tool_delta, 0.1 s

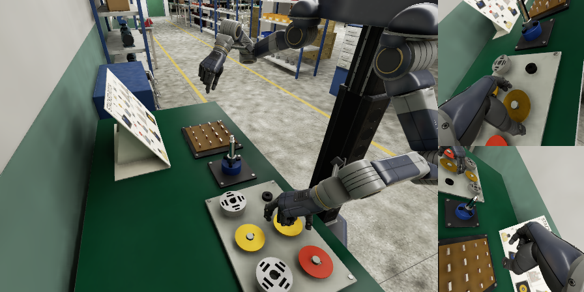R -36 324 857, -22 97 1, -41 -9 -91, 19, tips 15 22 124, 16 70 125, 6 43 73, -10 40 65, -21 39 59. L 191 535 394, 0 100 0, 94 0 -35, 91, tips 15 6 124, 24 -100 125, 6 -100 125, -10 -41 66, -21 -39 59. Base. Camera 564, -1 58 82, 100 1 0

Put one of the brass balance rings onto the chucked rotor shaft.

R521502531496496483499t500499500i500501500m500500501r500500501l500500501 L500500508500500500501t500500500i501500500m500500500r500500500l500500500 B500500500
